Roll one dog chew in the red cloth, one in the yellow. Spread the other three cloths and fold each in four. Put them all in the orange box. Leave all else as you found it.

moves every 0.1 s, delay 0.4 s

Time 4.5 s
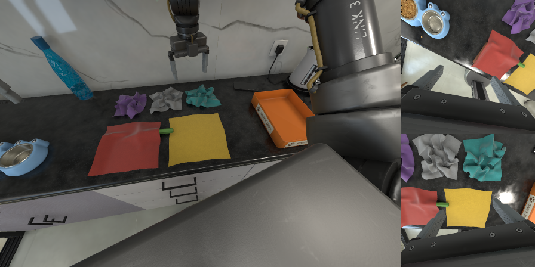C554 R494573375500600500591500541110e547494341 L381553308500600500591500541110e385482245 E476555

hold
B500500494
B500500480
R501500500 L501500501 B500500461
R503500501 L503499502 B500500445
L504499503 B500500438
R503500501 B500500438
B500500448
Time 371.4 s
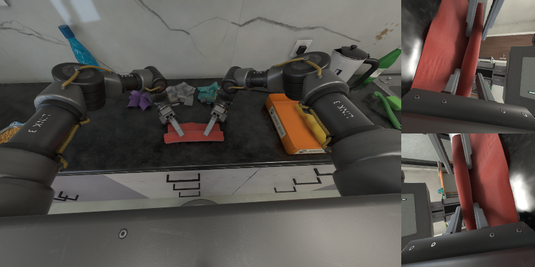C556 R509623333454543422497587550026e577555337 L485623332554543428502413450037e423558329 E497556

L498499502514500501500
L499500501515500501504
L500499501516500501500
L500500501516500501500
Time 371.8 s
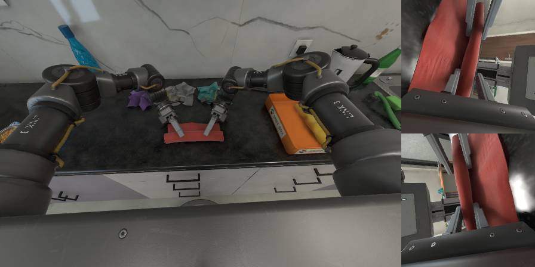C556 R509623333454543422497587549026e577555337 L485623332553551433503419441037e415558327 E497556

L499499501517500501500e478494492
L499500501518500500503
L499499501518500500500
L500499500518500501500
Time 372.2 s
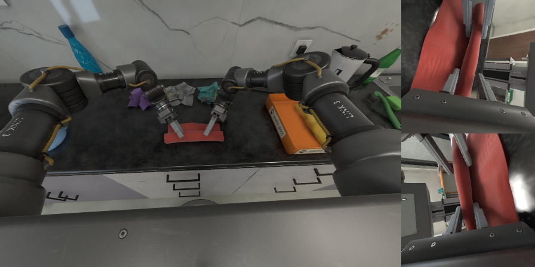C556 R509623332454543422497587549026e577555337 L484623332552565445504433426041e406557324 E497556

L500500500518500501500
L500500500519500501500
L500500500519500501500
L500500500519500501500e489494495
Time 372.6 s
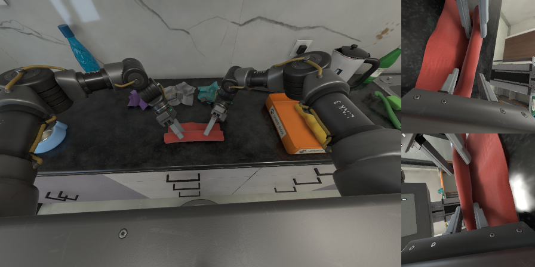C556 R509623333454543422497587549026e577555337 L484622332552576461505453412044e398555321 E497556

L500501500518500501500
L500501500518500501500
L501500500518500501500
L501501500518500500500
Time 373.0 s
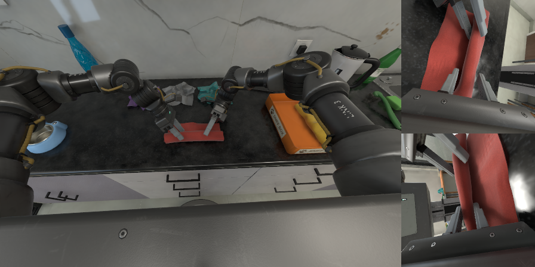C556 R509623333454543422497587549026e577555337 L484622333550585482505477403044e393554319 E497556

L500501500517500500500
L500501500517500501500
L501501501516500501500
L502502500515500501500
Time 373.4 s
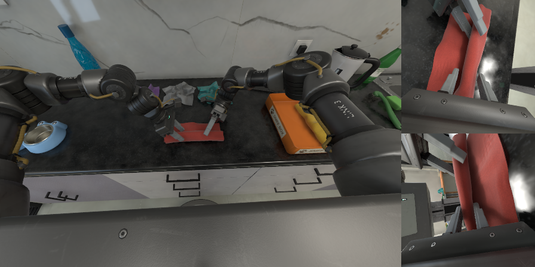C556 R509623332454543422497587549026e577555337 L484622333549587503505501400044e390553317 E497556

L501502501515500501500
L501501501514500501500
L501501501513500501500
L501501501511500500500
